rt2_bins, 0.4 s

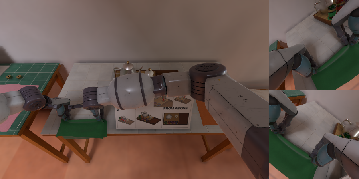R 524 207 39, -26 -1 -97, 96 12 -25, 0, tips 21 46 154, 30 64 155, 6 61 155. L 525 395 39, -26 -1 -97, -96 13 26, 0, tips 20 -47 154, 30 -58 153, 7 -60 154. Base. Head 0 49. Camera 136 0 723, 66 0 -75, 0 -100 0

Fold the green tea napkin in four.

0 159 128 120 128 128 128 255 127 124 129 128 132 129 128 132 129 160 128 120 128 128 128 255 127 133 129 128 124 130 127 124 128 128 128 128 128 128
